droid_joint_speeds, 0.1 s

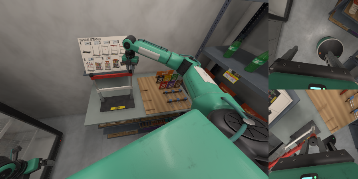R joints 75 40 -67 88 79 -103 87, 653 -254 1220, -1 1 -100, -67 -74 0, 30. L joints 62 86 -103 124 63 -58 46, 344 439 987, 0 0 -100, 0 -100 0, 110. Torso joints 865. Base. Head -26 49. Camera 126 -32 1653, 59 -29 -75, -43 -90 0

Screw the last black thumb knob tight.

[0.00, 0.00, 0.00, -0.01, -0.01, 0.00, 0.03, 0.60, 0.00, 0.00, 0.00, 0.00, 0.00, 0.00, 0.00, 0.00, 0.000, 0.000, 0.000, 0.00, 0.00, 0.00]
